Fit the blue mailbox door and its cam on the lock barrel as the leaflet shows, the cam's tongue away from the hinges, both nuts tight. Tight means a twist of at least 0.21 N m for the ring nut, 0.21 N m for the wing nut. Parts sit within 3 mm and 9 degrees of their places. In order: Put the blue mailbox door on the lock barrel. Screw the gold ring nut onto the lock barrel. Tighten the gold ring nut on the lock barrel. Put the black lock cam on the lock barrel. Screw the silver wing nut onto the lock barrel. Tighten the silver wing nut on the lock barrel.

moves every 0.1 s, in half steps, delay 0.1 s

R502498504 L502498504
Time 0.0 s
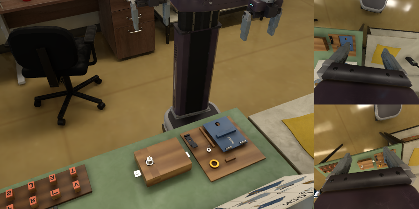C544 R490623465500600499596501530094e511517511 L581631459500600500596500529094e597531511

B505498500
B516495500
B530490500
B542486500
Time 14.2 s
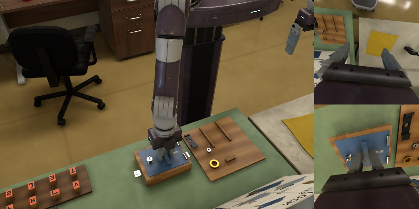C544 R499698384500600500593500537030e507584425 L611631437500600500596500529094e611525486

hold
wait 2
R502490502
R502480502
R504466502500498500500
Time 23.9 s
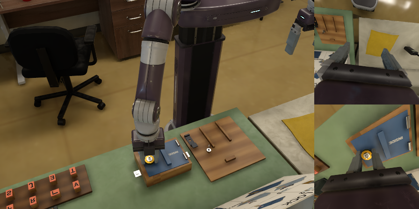C544 R486697380500600500599500488031e500589426 L611631437500600500596500529094e611524486

R502500504502618502500
R502500504502618502500
R502500502500616502500
R502500502500616500500
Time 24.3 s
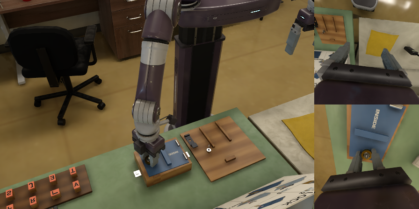C544 R486697380500600501554501416031e500589426 L611631437500600500596500529094e611524486

R502500502500616500500
R502500502500618502500
R502500502500618502500
R500500502500616500500
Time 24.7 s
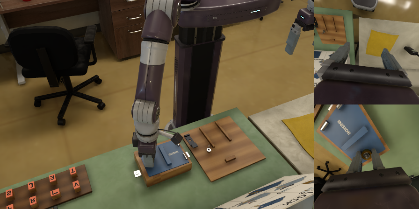C544 R486697379500600500459500409030e500589426 L611631437500600500596500529094e611524486

R500500502500616500500
R500500502502616500500
R500500502502616502500
R500500502500610502500
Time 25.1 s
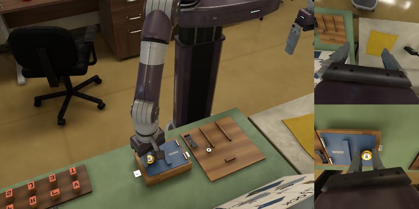C544 R486697379501600500404501472030e500590426 L611631437500600500596500529094e611525486

R500500502500582502500
R500500502500548500510
R500500502500522500500
hold
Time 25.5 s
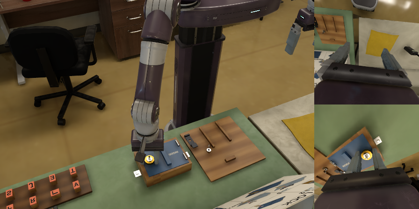C544 R486697379501600500400501504040e499590426 L611631437500600500596500529094e611525486

hold
R502496504500492500500
R502496504500450500500
R502496504498406500500
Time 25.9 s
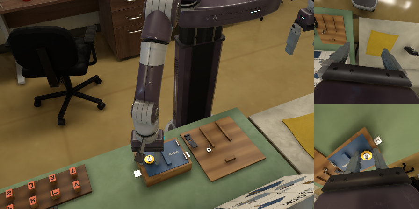C544 R486697379500600500402500478040e500590426 L611631437500600500596500529094e611524486

R502498502498388498500
R502498502500386498500
R500498504500384500500
R500496504500384500500
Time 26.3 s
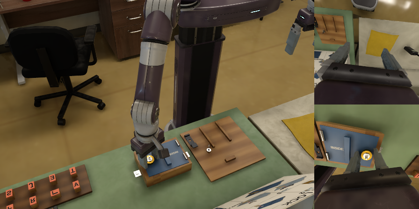C544 R486697379500600500454500411040e500590426 L611631437500600500596500529094e611524486

R502496504500384498500
R502496502500384498500
R500498502500384498500
R500498502500384498500
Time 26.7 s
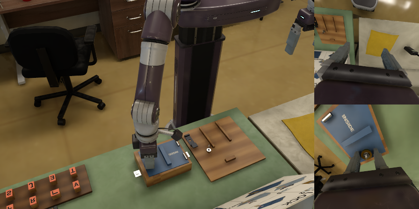C544 R486697379500600501528501404040e500590426 L611631437500600500596500529094e611524486

R500498504498386500500
R502498504498386500500
R502496504500384500500
R500496502500384500500
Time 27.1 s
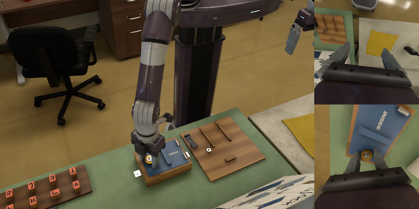C544 R486697379500600501592501460040e500590426 L611631437500600500596500529094e611524486

R500498502500384498500
R500498502500384498500
R502496502500384500500e500494494 Le502502498
R502496504498386500500
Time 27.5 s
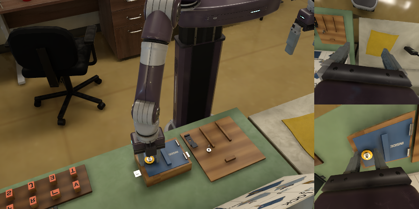C544 R486697379499600500589500545040e500589426 L611631437500600500596500529094e611525486

R502498504498386500500
R500496502500384500500
R502498502500384500500
R500498502500384498500
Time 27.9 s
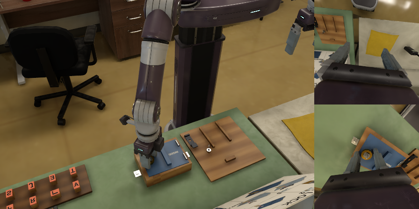C544 R486697379499600500522500597040e500589426 L611631437500600500596500529094e611525486

R500496502500384498500
R502496504498384500500
R502498504498384500500
R502498504500390498500
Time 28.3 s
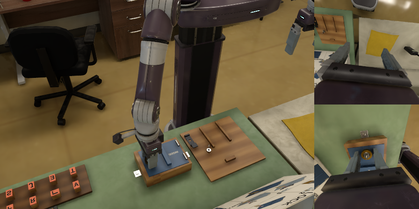C544 R486697380500600499439500579040e500588426 L611631437500600500596500529094e611525486

R502498502500420498500
R500498502498454500460
R500496502498480500500
hold
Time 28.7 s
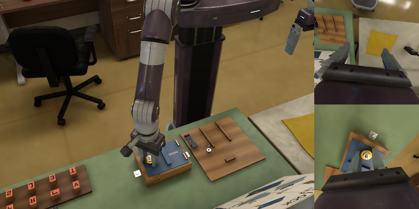C544 R486697380500600499412501548031e499588426 L611631437500600500596500529094e611525486

R502496502500500500500
hold
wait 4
R502494504
hold
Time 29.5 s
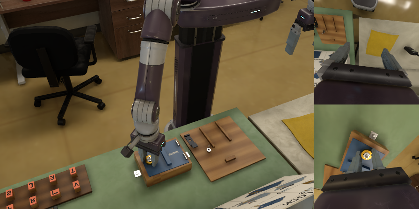C544 R486697380500600499412501548031e499588426 L611631437500600500596500529094e611524486

hold
hold
R500496502500548500500
R500496502500598502500
R500496502500614502500
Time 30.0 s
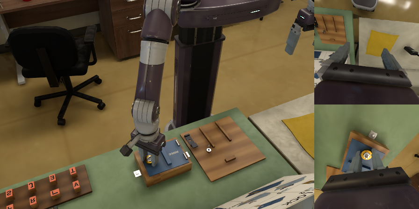C544 R486697380500600499435501576031e500588426 L612631437500600500596500529094e611524486

R500496502500614502500
R500496502500616500500
R500496502500616500500
R500496504502616502500
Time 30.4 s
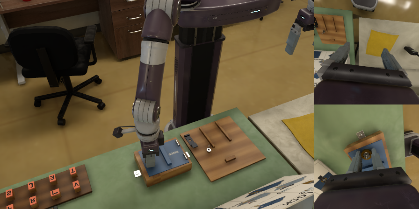C544 R486697379500600499516501599031e500588426 L611631437500600500596500529094e611524486

R502496504502616502500
R502496504500616502500
R502496504500616500500
R502496504500616500500
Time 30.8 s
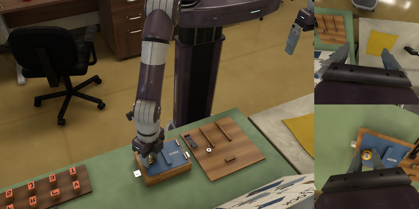C544 R486697379499600500580501560031e500588426 L611631437500600500596500529094e611524486

R500496504500616500500
R502496504500616500500
R502496504500616500500
R502496504500616500500
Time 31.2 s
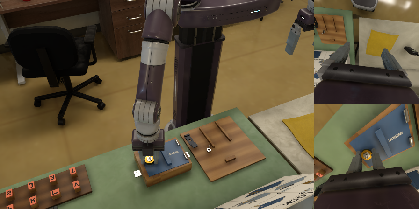C544 R486697379499600500594501466031e500589426 L611631437500600500596500529094e611524486

R502496504500616500500
R502496504502616500500
R502496504500616500500
R502496504500616500500
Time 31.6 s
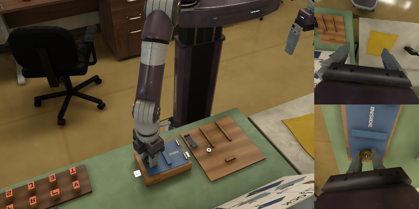C544 R486697379500600501544501410031e500589426 L611631437500600500596500529094e611524486

R502496504500616500500
R502496504500616500500
R502496504500616500500
R502496504502616500500
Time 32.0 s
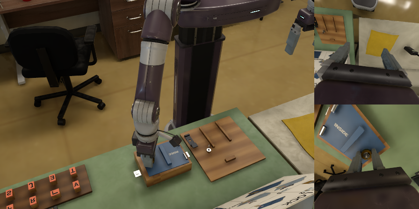C544 R486697380501600500449500414031e499589426 L611631437500600500596500529094e611524486

R502496504502614500500
R502496504502614502500
R502496502500610502500
R502496502500582500500
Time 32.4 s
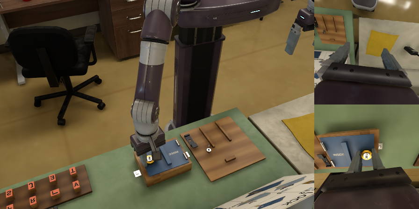C544 R486697380500600500402500482031e500589426 L611631437500600500596500529094e611524486

R502496502500546500510
R502496502500520500500
hold
hold
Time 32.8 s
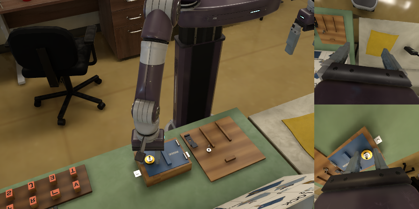C544 R486697380501600500400501504041e500589426 L611631437500600500596500529094e611525486

R500498502500492500500
R500498504500452500500
R500496504500408500500
R502496502500388500500
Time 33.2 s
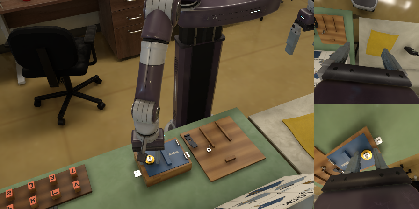C544 R486697380501600500402500479041e500589426 L611631437500600500596500529094e611525486

R502496502500384498500
R502498504500384498500
R500498502498384498500
R500498502498384498500
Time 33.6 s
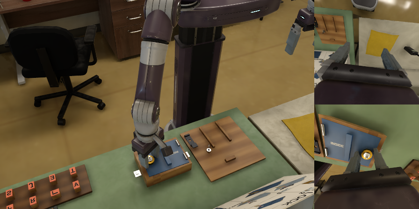C544 R486697380501600500464501407041e500589426 L611631437500600500596500529094e611525486

R500496502500384500500
R502496504500384500500
R502496504500384498500
R502498502500386498500
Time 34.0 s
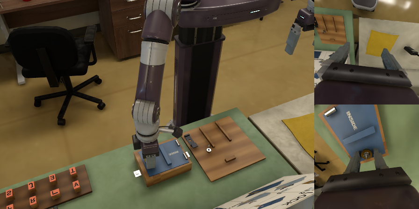C544 R486697380500600501539501408041e500589426 L611631437500600500596500529094e611525486

R500498502500386500500
R500496502498384500500
R502496502498384498500
R502496504500384500500
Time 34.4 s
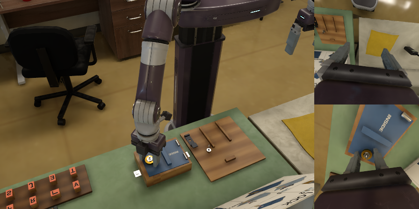C544 R486697379500600500596500471041e500589426 L611631437500600500596500529094e611525486

R500498504500384500500
R500498502500384500500
R500498502500386500500
R502496502500386500500
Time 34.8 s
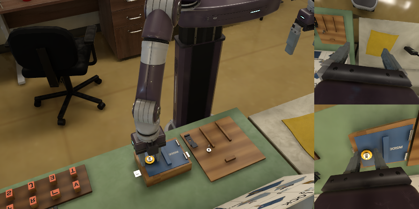C544 R486697380499600500577501563041e500589426 L611631437500600500596500529094e611525486

R502496502500384500500
R502496502500384498500
R502498504498384498500
R500498504498384500500
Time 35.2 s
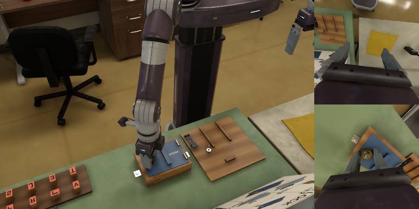C544 R486697380500600499501501600041e500589426 L611631437500600500596500529094e611525486

R500498502500384500500
R502496502500384500500
R502496502498390498500
R502496502498420498500
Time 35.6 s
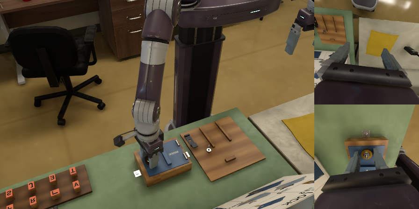C544 R486697379500600499424501565041e500588426 L611631437500600500596500529094e611525486

R500498504500454500460
R502498504500480500500
R502498502
hold
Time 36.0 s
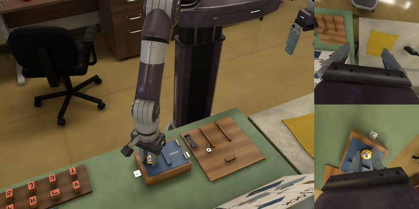C544 R486697380500600499412501548029e500589426 L611631437500600500596500529094e611525486

hold
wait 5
R502500502500548500500
R502500502500596502500
R502500502500614502500
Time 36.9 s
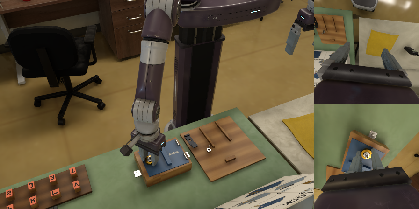C544 R486697380500600499434500575029e500589426 L611631437500600500596500529094e611525486

R500500502500616500500
R500500502500616500500
R500500502500618502500
R500500502500618502500
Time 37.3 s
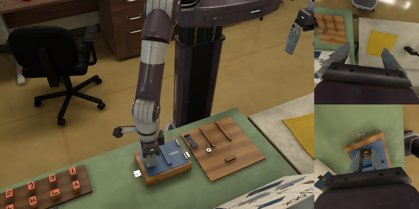C544 R486697379500600499505501600029e500589426 L612631437500600500596500529094e611525486

R500500502500616500500
R500500504500616500500
R500500504502616500500
R502500504502616500500
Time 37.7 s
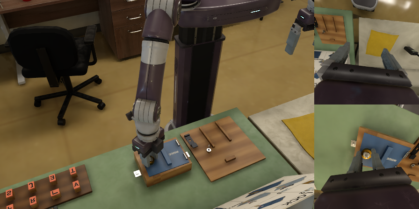C544 R486697379499600499580501560029e500589426 L611631437500600500596500529094e611525486

R502500504500616502500
R502500504500616502500
R502500504502616500500
R502500504502616500500
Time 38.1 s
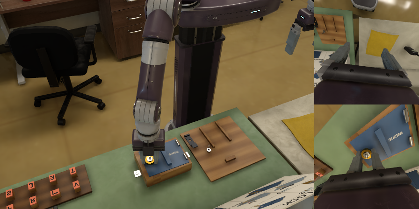C544 R486697379499600500594501466029e500589426 L611631437500600500596500529094e611525486

R502500504500616500500
R502500504500616500500
R502500504500616500500
R504500504500616500500
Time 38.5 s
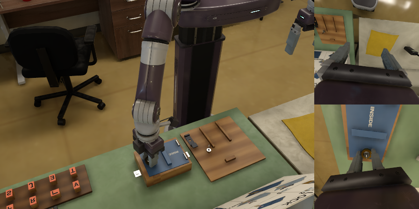C544 R486697379500600500534500406029e500590426 L611631437500600500596500529094e611525486

R504500504500616500500
R504500504500616500500
R504500504502616500500
R504500502502616500500
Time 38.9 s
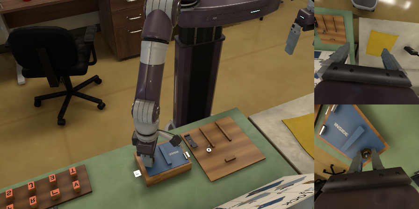C544 R486697380500600500459500409029e500589426 L611631437500600500596500529094e611525486

R504500502500616500500
R504500502500616500500e498496494 Le500500500
R504500502500610500500
R502500502500580500500
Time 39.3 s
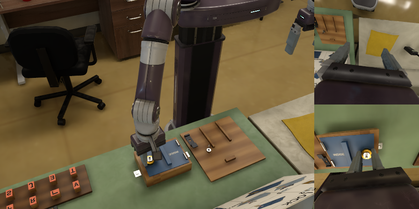C544 R486697380500600500402500482029e500588425 L611631437500600500596500529094e611525486

R502500502500546500512
R502500502500520498500
R502498502500506498500
hold
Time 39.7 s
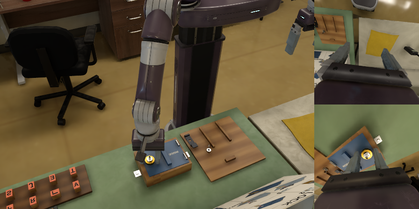C544 R486697380501600500400501504041e499589425 L612631437500600500596500529094e611525486

R502496502500492500500
R502498502500452500500
R502498502498412500500
R500496502498394500500
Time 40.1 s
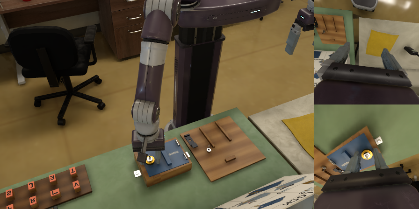C544 R486697379501600500402501479041e500589425 L611631437500600500596500529094e611525486

R500496504500390500500
R502498504500388498500
R502498502500390498500
R500498502500390500500
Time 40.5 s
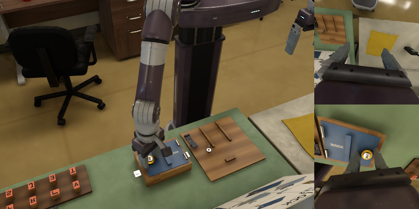C544 R486697380501600500459501409041e500589425 L611631437500600500596500529094e611525486

R500496502500390500500
R502496504500390498500
R502496504500390498500
R500498504500390498500
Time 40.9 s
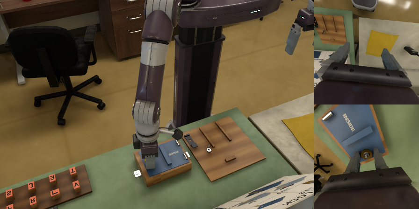C544 R486697380500600501530501405041e500589426 L611631437500600500596500529094e611525486

R500498502500390500500
R500498502498390500500
R502498502500390498500
R502498504500390500500
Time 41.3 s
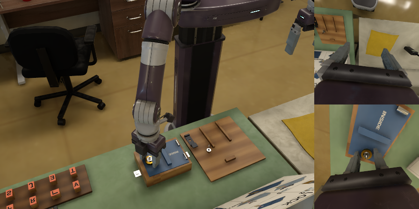C544 R486697379500600501595500468041e500589426 L611631437500600500596500529094e611525486

R500498502500390500500
R500496502500390500500
R500496502500390500500
R502498504500390498500
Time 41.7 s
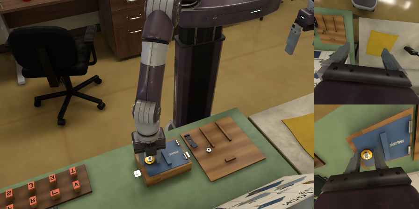C544 R486697379499600500587501549041e500589426 L611631437500600500596500529094e611525486

R502498502500390498500
R500498502498390500500
R500496502498390500500
R502496502500388500500
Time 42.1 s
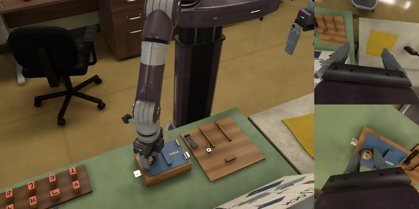C544 R486697379499600500522501598041e500589426 L611631437500600500596500529094e611525486

R502496502500388500500
R502498502498390498500
R500498502498396498500
R500498504500424500500
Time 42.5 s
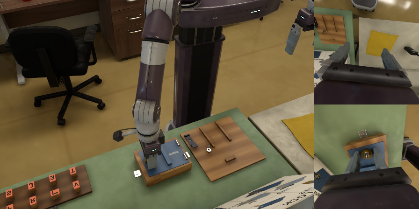C544 R486697379500600499451501587041e500589426 L611631437500600500596500529094e611525486

R502496504500454500460
R502496502500480500500
hold
R502498502498500500500
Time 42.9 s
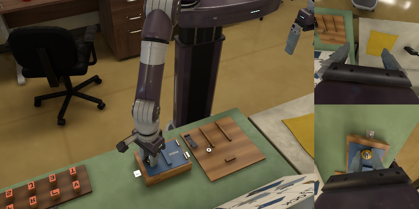C544 R486697379500600500427500569029e500589426 L611631437500600500596500529094e611525486

hold
R502498502500500500500
hold
hold
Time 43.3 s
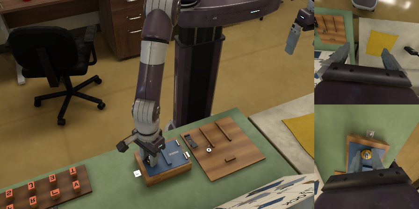C544 R486697380500600500427500569029e500589426 L611631437500600500596500529094e611525486

R500498502500546500500
R500498502500592500500
R500498502500610502500
R500498502500610502500
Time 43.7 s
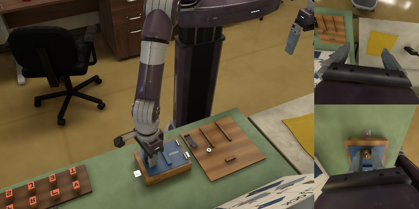C544 R486697380500600499464501593029e500589426 L612631437500600500596500529094e611525486

R500498502500610502500
R500498502500610502500
R502498502500610500500
R502498502500612500500
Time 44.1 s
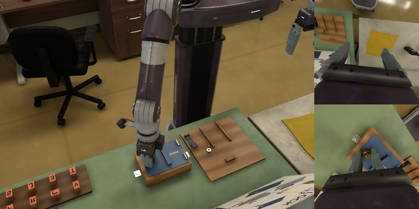C544 R486697379499600499554501584029e500589426 L611631437500600500596500529094e611525486

R502498504500612500500
R502498504500610500500
R502498504502610500500
R502498504502610500500
